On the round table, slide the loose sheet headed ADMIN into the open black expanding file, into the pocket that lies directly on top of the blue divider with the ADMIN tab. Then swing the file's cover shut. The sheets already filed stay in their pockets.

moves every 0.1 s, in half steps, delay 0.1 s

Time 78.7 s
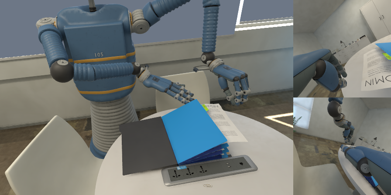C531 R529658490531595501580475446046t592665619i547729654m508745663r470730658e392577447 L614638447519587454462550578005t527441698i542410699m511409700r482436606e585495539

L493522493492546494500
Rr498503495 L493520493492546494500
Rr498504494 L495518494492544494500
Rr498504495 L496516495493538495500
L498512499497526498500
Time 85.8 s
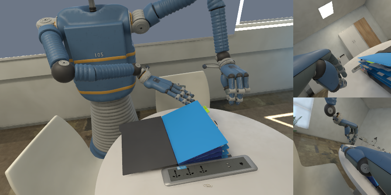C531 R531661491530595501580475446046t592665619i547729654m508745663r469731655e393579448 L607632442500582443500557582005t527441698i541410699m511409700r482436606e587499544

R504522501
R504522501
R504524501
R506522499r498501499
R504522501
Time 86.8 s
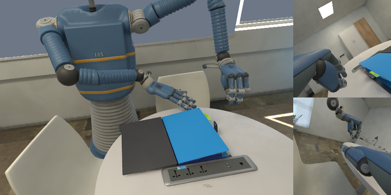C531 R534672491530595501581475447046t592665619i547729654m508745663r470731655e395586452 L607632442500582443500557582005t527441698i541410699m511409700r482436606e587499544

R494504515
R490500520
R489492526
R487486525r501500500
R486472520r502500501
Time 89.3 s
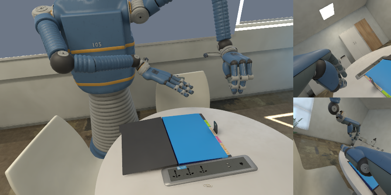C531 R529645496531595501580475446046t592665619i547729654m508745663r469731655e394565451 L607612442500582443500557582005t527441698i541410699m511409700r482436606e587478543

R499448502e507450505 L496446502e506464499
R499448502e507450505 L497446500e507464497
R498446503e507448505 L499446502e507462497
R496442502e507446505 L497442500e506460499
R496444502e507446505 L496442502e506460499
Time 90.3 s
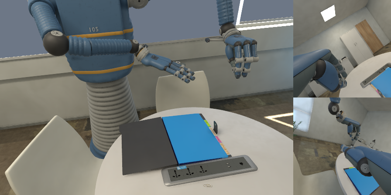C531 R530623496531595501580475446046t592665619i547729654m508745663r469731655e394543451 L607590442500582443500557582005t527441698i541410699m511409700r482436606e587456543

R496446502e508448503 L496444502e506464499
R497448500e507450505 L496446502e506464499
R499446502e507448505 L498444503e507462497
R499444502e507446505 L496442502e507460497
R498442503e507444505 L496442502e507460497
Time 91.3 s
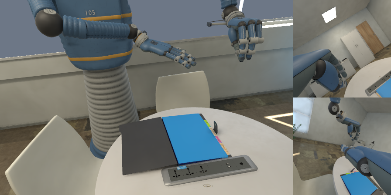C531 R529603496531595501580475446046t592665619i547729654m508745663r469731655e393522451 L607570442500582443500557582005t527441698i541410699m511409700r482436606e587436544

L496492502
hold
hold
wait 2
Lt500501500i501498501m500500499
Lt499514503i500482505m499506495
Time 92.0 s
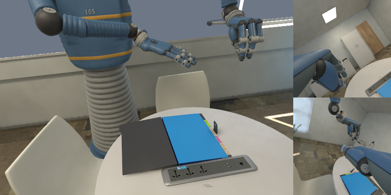C531 R530603496531595501580475446046t592665619i547729654m508745663r469731655e393522451 L607569442500582443500557582006t527441698i542410700m511410700r482436606e587436544

Lt499536504i496457505m498523467
R496496502 Lt500558501i491446501m499524439
Lt501558496i487447494m501510433
Lt501540494i490469494m502499460
Lt500520496i493484496
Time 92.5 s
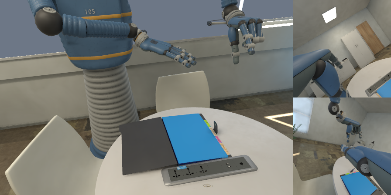C531 R529603496531595501580475446046t592665619i547729654m508745663r469731655e393522451 L607569442500582443500557582098t526509698i529340700m510432625r482436606e587436544

Lt500508498i497493498m500498495
Lm500498496
hold
hold
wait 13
R484494488499502502500 Lt500489502i500512502
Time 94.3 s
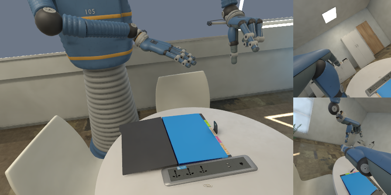C531 R529603496531595501580475446046t592665619i547729654m508745663r469731655e393522451 L607569442500582443500557582110t526517696i527333698m511430620r482436606e587436544

R467492474499504502500 Lt500482502i500519502
R442490451499508504500 L492498501t500484501i500517501
R422488434498508506500e444476462 L484500501t500490500i500512500
R406486418499510509500e433468457 L462510502499502502500t500490500i500512500
R400484409497512510500e424464455 L437520502498504503500t500488500i500513500
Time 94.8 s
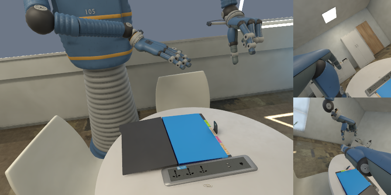C531 R518601486528596498578476442046t592665619i547729654m508745663r469731655e383518444 L606570441499582443500557582076t527496698i527358700m511430620r482436606e587436544

R396484408499512512500e423458457 L408534501498504506500t500489500i500512500
R397484407498512513500e423454460 L392544499497504508500t500490500i500512500
R396484408498512513500e422454464 L380550500496504509500t500491500i500512500
R397484407496512512500e423450467 L377550500494506508500t500491500i500512500
R398484409496512512500e422450471 L375548499493506510500t500491500i500512500
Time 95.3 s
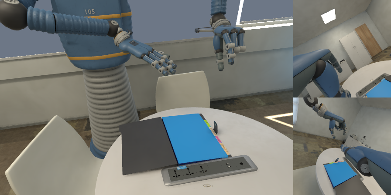C531 R496598466522597494574480436046t592665619i547729654m508745663r469731655e364510436 L583580441494580441500559581050t527480698i527378700m511430620r482436606e592447547

R396486408496512512500e424448475 L374550501495508511500t500490500i501512500
R396486408498512513500e422448479 L374550501495508511500t500490500i501511500
R399486411498512513500e424450483 L378548502496508509500t500489500i500505500
R416486428497510510500 L402538503497506508500t500488500i500504500
R437488450500508507500 L428526505498504506500t500497499i500503499
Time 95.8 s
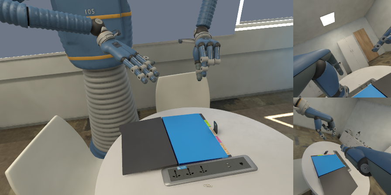C531 R474596446514599491570484430046t592665619i547729654m508745663r469731655e345501431 L557592440487578439499562579027t527464698i528391700m511430620r482436606e597470557

R454492465498506506500 L448516507498504506500t500496499i501507499m500500497r500500497e503594578
R459494471498506506500 L455514507t500499500i499500500m499500500r500500501e496608603
R459494471 L458514507497504505500t500495500i500502500m500500499r500500499e488622617
R451494469499506504500 L453516508497504505500t500493499i500503499m500500496r500499496
R434496465500510503500e450488501 L436524511497504505500t500499500i500499500m500500501r500500501
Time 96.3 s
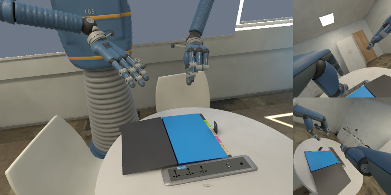C531 R465595439511599490567485428046t592665619i547729654m508745663r469731655e337496431 L547596440484577438499562578019t527457698i528396699m511430617r482435604e596490575

R416496459500512503500e433488504 L419532513498504506500t500500501
R398496454500514503500e418486508 L401542518497504508500t500501501i499496501
R383498451500516503500e405486513 L388550519497504508500
R378498450500518503500e401484518 L383554519496506509500e436642548
R379498453502518501500e402484521 L384554518497506508500e431634542
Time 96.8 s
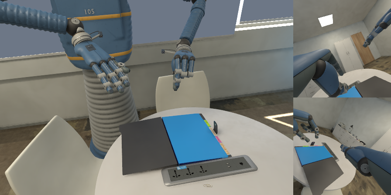C531 R444595429509599489559486421046t592665619i547729654m508745663r469731655e318494433 L527606443479576438499563577020t526457698i528393700m511430619r482436607e586519591

R381498454503518502500e404482525 L387552517497506508500e431620532
R377500452502518504500e405480530 L386554519497506508500e432610520
R374498449502520504500e401480535 L383556519499506509500i501500500e433602511
R370498449500520503500e401478542 L378560519499506509500e432596506
R368498447502520501500e400478547 L377560520499506509500e431590500
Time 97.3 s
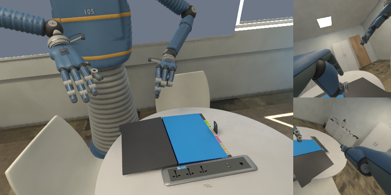C531 R418595418507599489548487413046t592665619i547729654m508745663r469731655e294491441 L503618446473573437498565576020t526457698i529393700m511430619r482436607e572543597

R368498447502520501500e405476550 L376560519497508508500e430584494
R370498449502520504500e410478554 L379560522499508509500i499500500e433578491
R370498449502520504500e416480556 L381562518500508507500e434572485
R371498450502520504500e419482558 L390564517500506507500
R373498451500518503500e425484560 L405566513500506507500
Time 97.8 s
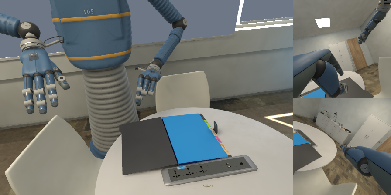C531 R390595407505599490536489407046t592665619i547729654m508745663r469731655e273486453 L477631450467570437498566575020t527457698i528393700m511430619r482436607e557559596

R387498456500518503500 L421570507500506507500
R411498466499514502500 L440574501
R443496476499510502500 L451576497499504504500
R471496489 L459574495500504503500
L465570497499504504500
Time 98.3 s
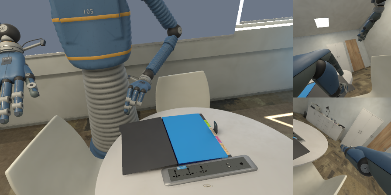C531 R372595400504599490528489405046t592665619i547729654m508745663r469731655e263484463 L463647450462567436497568573020t527457698i528393700m511430619r482436607e548569587

L473564496502504504500
L481556496e470526473
L491546496e468524487
L496536499e468520500
L502526501e477512501
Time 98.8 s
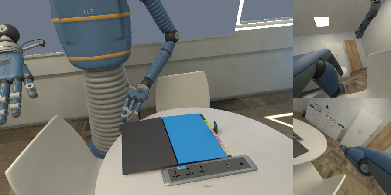C531 R372595399503599489527489404046t592665619i547729654m508745663r469731655e263484462 L459659448459566437497568574020t527457698i528393700m511430619r482436607e542574581

L502516501501500498500e484508501
hold
hold
hold
hold
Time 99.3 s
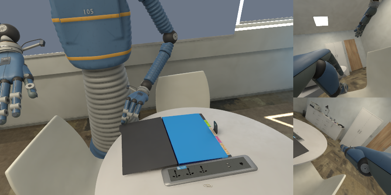C531 R372595399503599489527489404046t592665619i547729654m508745663r469731655e263483462 L459661448460567438497567574020t527457698i528393700m511430619r482436607e540575581

hold
hold
R502496504 L503498502
R504496505 L504498501
hold
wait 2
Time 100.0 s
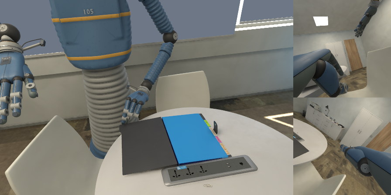C531 R372595400503599489527489404046t592665619i547729654m508745663r469731655e263483462 L459661448460567438497567574020t527457698i528393700m511430619r482436607e541575581

hold
R502502501 L500496503
R502508501e502514497 Le502510504
R500520503e502524497 Le505518511
R500528503e501536498 Le507528515
R499536504e502540497 Le507532517
R500540503e502544497 Le509534519
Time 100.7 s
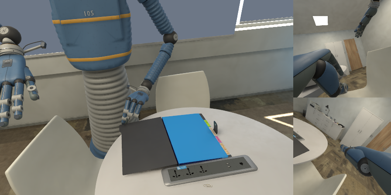C531 R372599400503599489527489404046t592665619i547729654m508745663r469731655e263488462 L459661448460567438497567574020t527457698i528393700m511430619r482436607e542579584

R500542503e503546495 Le508536520
R502540501e503546495 L502496501e506536519
R502534501e502540497 Le504534515
R500528503e502532497 L502498501e503528510
R500518503e502522497 Le502520504
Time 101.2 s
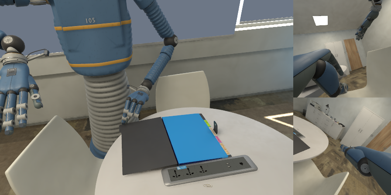C531 R372608400503599490527489404046t592665619i547729654m508745663r469731655e263497462 L459661448460568438498567574020t527457698i528393700m511430619r482436607e543586589

hold
hold
hold
hold
L502498494
L502498484
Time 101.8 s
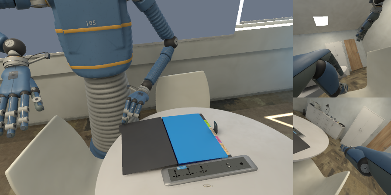C531 R372610400503599489527489404046t592665619i547729654m508745663r469731655e263499462 L459661448460567438497567574020t527457698i528393700m511430619r482436607e543587589

L503498468
L505500459
L507498453m499500500
L508496454
L505484462502496504500
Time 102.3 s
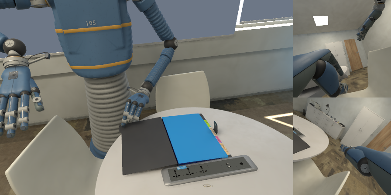C531 R372610400503599489527489404046t592665619i547729654m508745663r469731655e263499462 L460662441460567438497567574020t527457698i528393700m510430619r482436607e543589583

L504472473503492507500
L504454488503488512500i501500500e479506519
L507440497506484516500e487500528
L512424504508480520500e494494533
L518414506508476523500e496492536
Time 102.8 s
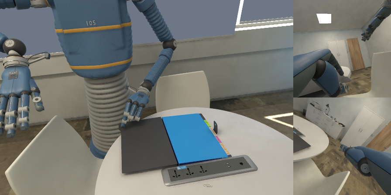C531 R372610400503599489527489404046t592665619i547729654m508745663r469731655e263499462 L461654436459566437487564576020t527457698i529393700m510430619r482436607e540589587

L524404507509474526500e515484528
L534400507509472529500e523480519
L544400507510470531500t500500499e524478517
L550406509511468533500m499500500e520480520
L556412511510466531500e530478507
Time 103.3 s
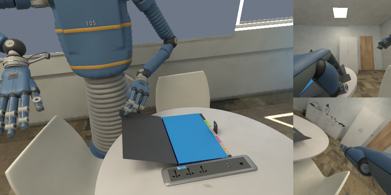C531 R372610400503599489527489404046t592665619i547729654m508745663r469731655e263499462 L468634437459563434460552575020t527457698i529393700m510430619r482436607e544585594

L560422513509464529500e529480501
L561430514509462529500m499500500
L565434512507462527500
L570440513507462527500t500500501e509492501
L576446515506462529500i501499500e515490496
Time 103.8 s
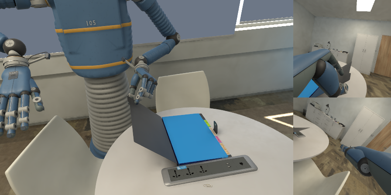C531 R372610400503599489527489404046t592665619i547729654m508745663r469731655e263499462 L481618439463560429431534564020t527458697i530393700m509430619r482436607e548581597

L580454515506460529500e513492499
L584460516506460529500t500499500i501499500m499500500e501496506
L586466517505462528500i501500500e513490495
L586472517505462528500e520488492
L589480517503462530500e513492495
